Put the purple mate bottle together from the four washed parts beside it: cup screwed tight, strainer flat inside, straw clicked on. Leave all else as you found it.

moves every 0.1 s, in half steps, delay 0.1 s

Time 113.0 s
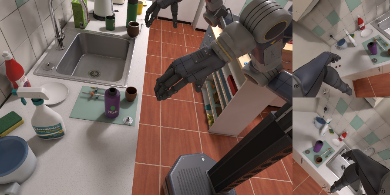C547 R533585432500600500402500483096t515488623i521606624m504606625r487607622l472604602e603584476 L538583337500600499599500517096t515512623i521394624m504394625r487393622l472396602e614582369

B505496508
B516488523
B530480540
B540474553
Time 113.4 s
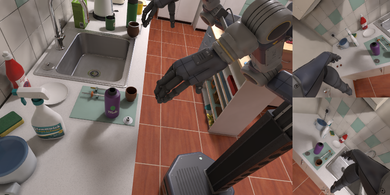C547 R527584428499600500402499478096t515488623i521606624m504606625r487607622l472604602e596584476 L537582333500600499598501521096t515512623i521394624m504394625r487393622l472396602e610582369

B544471560
B543471560
B538475552
B528481539
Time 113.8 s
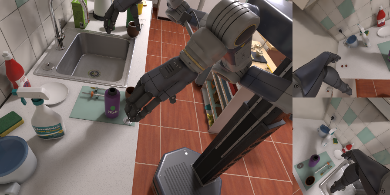C547 R491586411501600499408501461096t515488623i521606624m504606625r487607622l472604602e557584471 L518584320501600499592499538096t515512623i521394624m504394625r487393622l472396602e589582368

B515490521
hold
hold
hold
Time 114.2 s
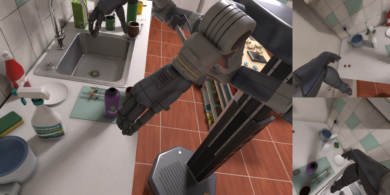C547 R485585404500600500410500456096t515488623i521606624m504606625r487607622l472604602e540583467 L516583314501600500590500543096t515512623i521394624m504394625r487393622l472396602e580582367

hold
hold
hold
hold
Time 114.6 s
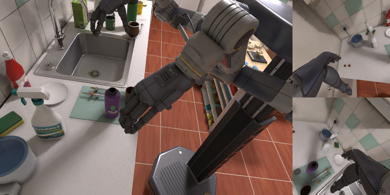C547 R485585404500600500410500456096t515488623i521606624m504606625r487607622l472604602e540584466 L516583315501600499590500543096t515512623i521394624m504394625r487393622l472396602e580582366

hold
hold
hold
hold
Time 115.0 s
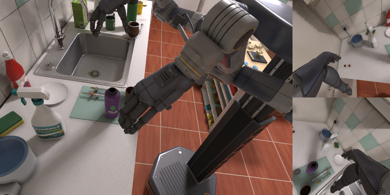C547 R485585404500600500410500456096t515488623i521606624m504606625r487607622l472604602e540584466 L517583315500600499590500543096t515512623i521394624m504394625r487393622l472396602e580582367

Li501500500r500508501l500501501
Li502500500m501500500r500538496l502520507
Li502500500m502500500r502562471l505552498
Lr502551450l507561471
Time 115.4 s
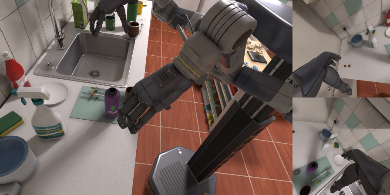C547 R484585404500600500410500456096t515488623i521606624m504606625r487607622l472604602e540584466 L516583315501600499590500543096t515512623i523395624m505394625r487422620l473410608e580582366

Lr503524453l505539452
Ll502512465
Lr500500492l500499484
Lr500500498
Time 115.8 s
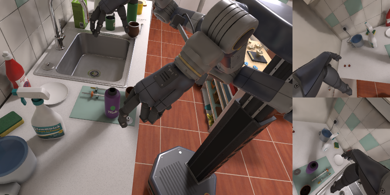C547 R485585404500600500410500456096t515488623i521606624m504606625r487607622l472604602e540584466 L516583315500600499590500543096t515512623i523394624m506394625r490460568l479462564e580582367

Lr500500499l500499497
Ri501500500r500492501l500499501
Ri502500500m501500500r500462496l502480507
Rm502500500r502438471l505448498
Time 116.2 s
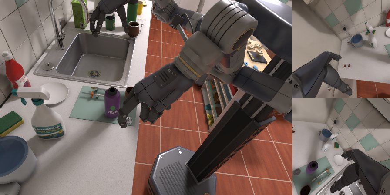C547 R485585404500600500410500456096t515488623i522605624m504606625r487600622l472603603e540584466 L516583315501600499590500543096t515512623i523394624m506394625r490460567l478461560e580582367

Ri502500500m502500500r503449450l507439471
Rr503477452l505461452
Rl502488465
Rr500500492l500501484
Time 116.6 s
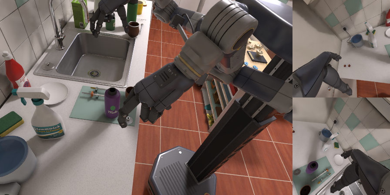C547 R485585404500600500410500456096t515488623i524605624m506606625r490540570l479537569e540584466 L516583315501600499590500543096t515512623i523394624m506394625r490460566l478461560e580582367

Rr500500498l501500497
R497512499t500508501i500489501m500492500l500501497 L492506491506502501500t500495501i500508501m500505500
R487538499500498500500t500512501i500485501m500488500 L468516478514504503500
R476564499500494500500t500513501i500487500m500488500 L451526470522508504500t500495501m500505500
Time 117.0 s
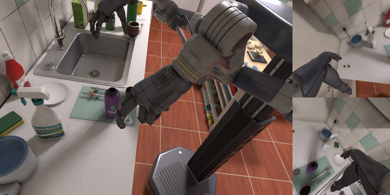C547 R484588405500600500410500456092t515493624i524598626m506601625r490540566l479539560e540585466 L514584314500600502591499542096t515509624i523400625m506397625r490460566l478461560e579581366

R468584500500494500500t500512500i500489500m500488500 L443538473528510505500t500495501m500502500
R465592502500494500500t500513500i500488500m500488500e514556496 L448548491533510507500t500485502i500506501m500506500r500499498l501500498
R465592502501492502500t500512500i500488500m500488500e516552494 L463552513534510508500t500496501i500501500m500502500r500500499l501500500
R466592503501490502500t500512500i500488500m500488500e512552489 L476556533533510509500t500503499i501498500
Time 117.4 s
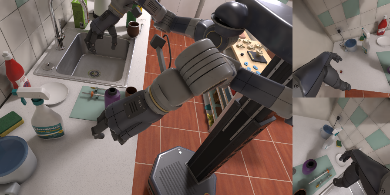C547 R476607405501600500413501452059t515509624i524581625m506585625r490540566l478539560e542596465 L502594311498597525594493535080t515498626i523406626m506402625r490460565l479461559e573578358

R468592502500486500500t500510500i500489500m500488500e509550484 L483560543532512508500r500500501l500500501e501508502
R468590502502478499500t500509500i500495500m500489500e505542482 L485562546533512507500
R467586501503470501500t500502500i500497500m500495500e498534479 L483564547533510507500
R470578498503466501500t500503500m500497500e494526480 L486566551533510507500
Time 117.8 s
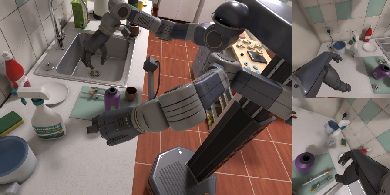C547 R468627405502600501420502440034t515521624i524570625m506571625r490540566l478539560e544607463 L497607322496587549597491524088t515504624i524402626m506402625r490460566l479461560e572580358

R474564498503466501500t500502499i500497499m500498499 L488564554533512507500
R480552499503464501500t501514497i499493498m500493498r500500498l501500498 L490564557533512507500
R486542500502464499500t500503500i499498500m500498500r499500500l501500500 L492566556533510507500
R487536499502464499500t501510498i499496500m500495499r500500498l500500499 L493566558533510507500
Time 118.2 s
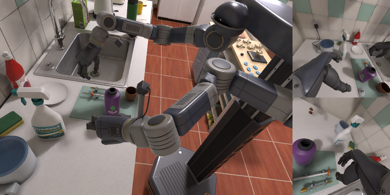C547 R462642405502600503439504421021t516529623i523565624m506566624r490540565l479539559e542611458 L494621335497572570599491513088t515504624i524402626m506402625r490460566l479461560e573585357

R487534499503464501500t499495501i500504501m500504501r500500501l500500501 L491566559533510507500e497526488
R487534499503464501500 L488566558533510507500e492524481
R487532499502464499500 L490568557533510507500
R487532499502466499500 L491568559532510508500
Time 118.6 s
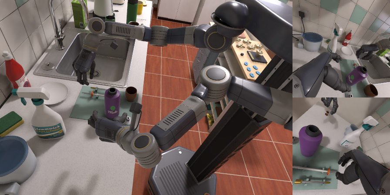C547 R458650405502600505463506407027t515526624i523568625m506568625r490540566l479539560e537610453 L491635349501551586600493503088t515504624i524402626m506402625r490460566l479461560e572591355

R489532498504466499500 L490566560532510508500
R492530498503468501500 L492562556531510506500
R492524498502472499500 L495552547525508505500
R494514499502480499500 L497534531517506503500
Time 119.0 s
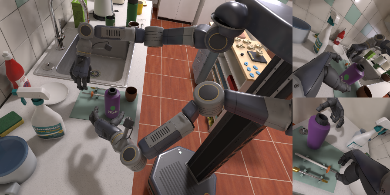C547 R455657406501600507487507401029t515525624i523569625m506569625r490540566l479539560e530608446 L488649362506529595600499494088t515504624i524402626m506402625r490460566l479461560e571601347

R502504499 L500514514
hold
hold
L504498499
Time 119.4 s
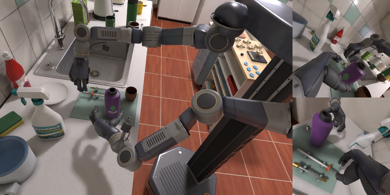C547 R455659405501600508494508400029t515525624i523569625m506569625r490540566l479539560e527606442 L488652365508525597600500492088t515504624i524402626m506402625r490460566l479461560e570605343

hold
hold
L504498495
R503496498
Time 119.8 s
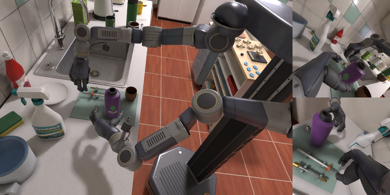C547 R455659405501600508494508401029t515525624i523569625m506569625r490540566l479539560e527606442 L488652365508525597600500492088t515504624i524402626m506402625r490460566l479461560e570605343

L506496498
hold
hold
R503512501 L504504517
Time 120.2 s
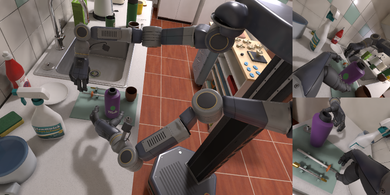C547 R455659405501600508494508401029t515525624i523569625m506569625r490540566l479539560e527606442 L488652365508525597600500492088t515504624i524402626m506402625r490460566l479461560e570605343

R504526502 L503508537
R502538503 L505512550
R502544503501500502500e497506488 L505512554e506500513
R504540502 L506510552
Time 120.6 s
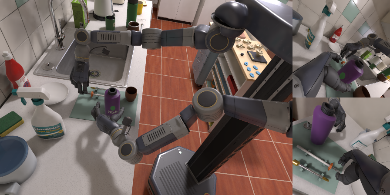C547 R454665406501600508494508401029t515525624i523569625m506569625r490540566l479539560e527608441 L488654374508525597600500492088t515504624i524402626m506402625r490460566l479461560e572606345

R504530502 L506508542
R503520501 L507508529
R504512499 L506502516
R504506499
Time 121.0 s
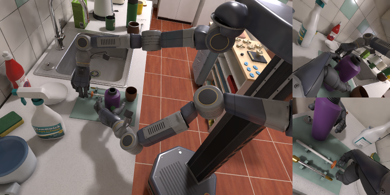C547 R454672407501600508494508401029t515525624i523569625m506569625r490540566l479539560e527609439 L489656382508525597600500492088t515504624i524402626m506402625r490460566l479461560e573606348

L503498501502500499500
hold
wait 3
R504496499 L504496499
R506494498
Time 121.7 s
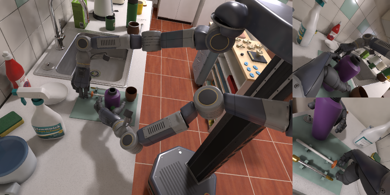C547 R454673407501600508494508401029t515525624i523569625m506569625r490540566l479539560e527610439 L488657382508524597600499492088t515504624i524402626m506402625r490460566l479461560e574606348

hold
R504498499
hold
hold
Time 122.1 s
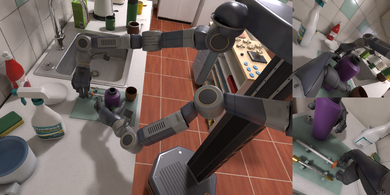C547 R455672407501600508494508401029t515525624i523569625m506569625r490540566l479539560e528610439 L489656382508524597600500492088t515504624i524402626m506402625r490460566l479461560e574606349

Rt500504500i500495500m500495500 Lt500494500i500504500m500505500
hold
Rt500504500i500495500m500495500 Lt500495500i500504500m500505500
Rt500503500i500495500m500495500 Lt500495500i500504500m500505500
Rt500503500i500495500m500495500 Lt500495500i500504500m501505500
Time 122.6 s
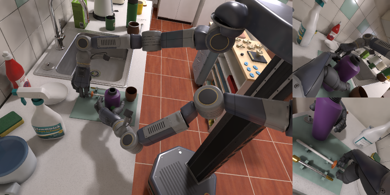C547 R454672407501600508494508401020t515529624i523564625m506564625r490540566l479539560e528610439 L489656383508524597600500492077t515499624i524406626m506407625r490460566l479461560e574606349

Rt500503500i500495500m500495500 Lt500495500i500504500m501505500
Rt500503500i500495500m500495500 Lt500495500i500504500m500505500
Rt500503500i500499500m500495500 Lt500495500i500504500m500505500
Rt500504501m500500499 Lt499500500i500504500m500505500
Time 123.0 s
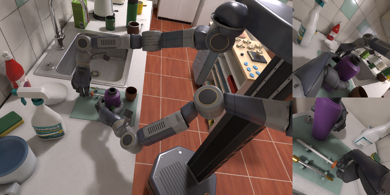C547 R454672407501600508494508401010t515533624i524558626m506558626r490540566l479539560e528610439 L489656382508524597600500492065t515493624i524412626m506414625r490460566l479461560e574606349

Rt500504500m500501499 Lt500501500i500504500m499500500
Rt500505500 Li500504500m500499500
Rt500506500 Lt500499500i500499500m500501500
Lt500492500i499502500m500504500r500500499l500500499
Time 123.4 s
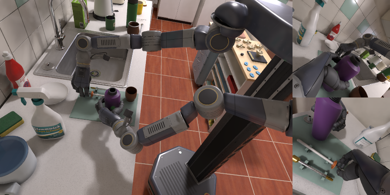C547 R454672407501600508494508401007t515537624i523559626m506559625r490540566l479539560e528610439 L489656382508524597600500492064t515494624i524415626m506414625r490460566l479461560e574606349

Rt500502499i500497499m500498499 Lt500486500i499505500m500507499r500500497l500500497
Rt501508496i499493498m500495498r500500498l500500498 Lt501483499i499508500m500508499l501500497
Rt501513494i499491497m500492497r500500497 Lr500500497
Rt502515494r500500497l501500497 Lt501484498i500509499m500509498r500500497l501499498
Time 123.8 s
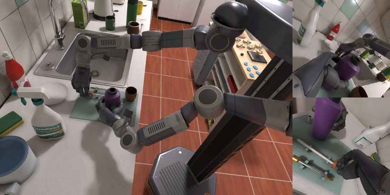C547 R454672407501600508494508401005t515539624i524558626m506559625r490540565l479539559e528610439 L489656383508524597600500492061t515491624i523416626m506416625r490460564l479461557e574606349

Ri498492497r500500497 Lr500500497l500500498
Rr500500497l501501497 Lt500484499r500500497l500500498
Rt501514495r500500497 Li499507500m500508499r500500497l500500498
Ri499492497r500500497l500500498
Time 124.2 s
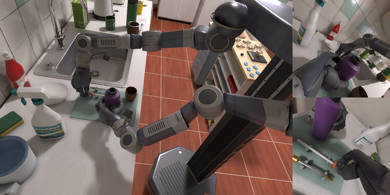C547 R454672407501600508494508401003t515540624i523558625m507558625r490540561l479540556e528610439 L489656383508524597600500492060t515491624i524417625m506416625r490460560l479460555e574606349

R504488499r500501497l500500498 Lr500499498l500499498
R504470499
R507448493497496507500r500501498l500501498
R516430484491490516500 Lr499499499l500499499
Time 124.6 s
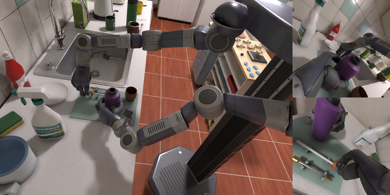C547 R454670407500600508494508401003t515539624i524557625m507558625r490541558l479540553e528609440 L489656382508524597600499492060t515491624i524416626m506416625r490459558l479459552e574606349

R524420479488486522500e533508543
R529416476487486528500t502514495r499501499l500501499e536510543
R532416476487484531500e537512538 Lr500499499
R537418476484482530500e534514530
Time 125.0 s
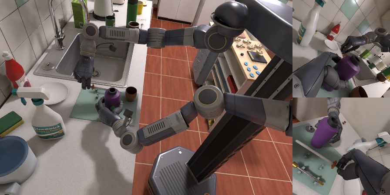C547 R458653402484599500502501400003t515539624i524557625m507558625r490542557l478541551e535611450 L489656383508524597600500492060t515491624i523416626m506416625r490459557l478458551e574606349

R539420476484482530500
R539420479486482529500
R543424481486482529500
R544426483487484531500
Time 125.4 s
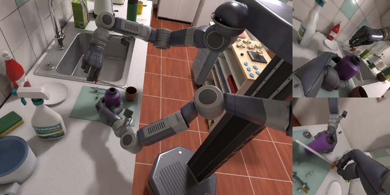C547 R465635397462591486516491402003t515539624i524557625m507558625r490542556l478542551e543615456 L489656383508524597600499492060t515491624i523416626m506416625r490458556l478458551e574606348

R545428484486484529500e529516512
R546430486486482529500e527514511
R546436486484482530500e525518505
R544440487484482530500
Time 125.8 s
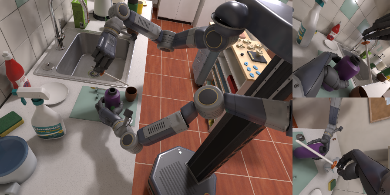C547 R474619393445578470531487406003t515539624i524557625m507558625r490542556l478542551e550619459 L489656382508524597600500492060t515491624i523416626m506416625r490458556l478458551e574606348

R543442488487482531500
R540446488487482531500
R535452488486482529500
R532458491486484529500
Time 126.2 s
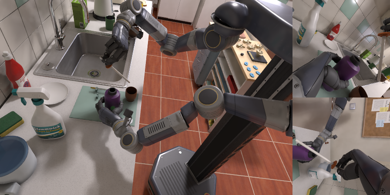C547 R482605390434560454547486413003t515539624i524557625m507558625r490542556l478542551e555624458 L489656383508524597600499492060t515491624i523416626m506416625r490458556l478458551e574606349

R529464490485484532500
R525470491485482532500e513520487
R519476489486482529500
R511484488486482529500
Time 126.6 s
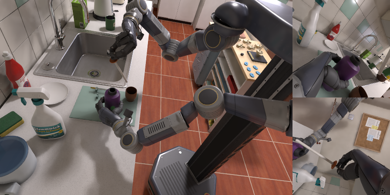C547 R488596388429537440561489422003t515539624i524557625m507558625r490542556l478542551e558629455 L489656382508524597600499492060t515491624i523416626m506416625r490458556l478458551e574606348

R508490487487482531500
R505492489487484531500
R504494492487484528500
R506498494490486524500
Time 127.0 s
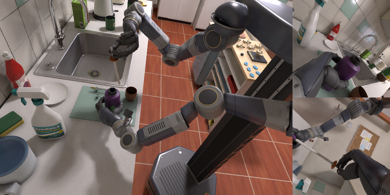C547 R489593385432514428572496431003t515539624i524557625m507558625r490542556l478542551e559633450 L489656383508524597600499492060t515491624i523416626m506416625r490458556l478458551e574606348

R505500497492490517500
R503498498
hold
hold
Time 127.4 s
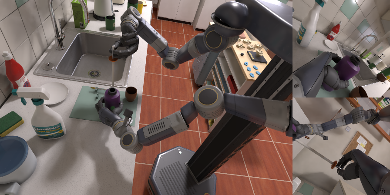C547 R490592384437501422578502437003t515539624i524557625m507558625r490542556l478542551e559635447 L489656382508524597600499492060t515491624i523416626m506416625r490458556l478458551e574606349

Rt503514495m499493497r500501499
hold
hold
R503500498
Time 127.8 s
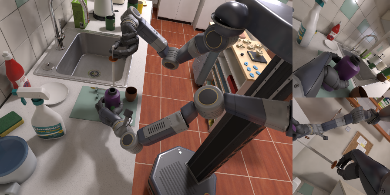C547 R490592384437502422578502437003t516539624i524557625m506557625r490543556l478542551e559635447 L489656383508524597600499492060t515491624i523416626m506416625r490458556l478458551e574606349

hold
hold
hold
R503500501498500504500
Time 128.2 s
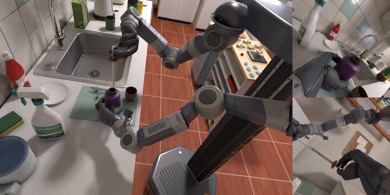C547 R490593384437502423578502437003t516539624i524557625m506557625r490543556l478542551e559635447 L489656383508524597600499492060t515491624i523416626m506416625r490458556l478458551e574606349

R502502499496500505500
R502504499 Li501508500m499509499r500499499
R502508499e507500503
R504520499
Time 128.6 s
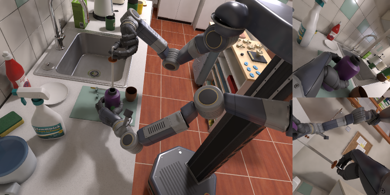C547 R489594384437499422577502437003t516539624i524557625m506557625r490543556l478542551e559636446 L489656382508524597600499492060t515491624i524416626m506416625r490457556l478458551e574606349

R504532499
R504550499
R503566498
R503574498
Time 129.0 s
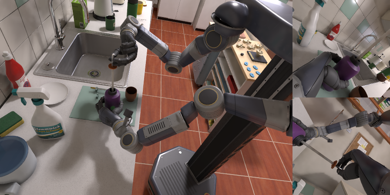C547 R489603384437499423577502437003t516539624i524557625m506557625r490543556l478542551e563639444 L489656383508524597600499492060t515491624i525416626m506416625r490457556l478458551e574606348

R504576499e528520481
R504574499
R503570501
R502560499t501514495i499493498
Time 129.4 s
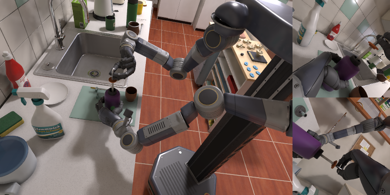C547 R489620384437498423577502437003t516539624i524557625m506557625r490543556l478542551e570644438 L489656382508524597600499492060t515491624i525416626m506416625r490457556l478458551e574606348

R503548498
R503534498
R503524498
R504514499
